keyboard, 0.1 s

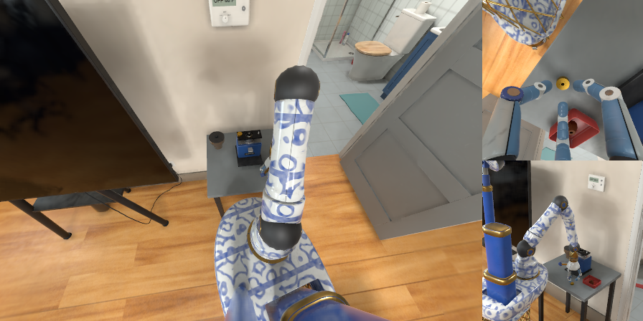R 161 766 424, 0 100 0, -30 0 95, 39, tips 0 -27 146, 24 14 147, -23 14 146. Base. Camera 1476, 0 83 56, 100 0 0

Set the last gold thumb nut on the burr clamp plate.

> f1
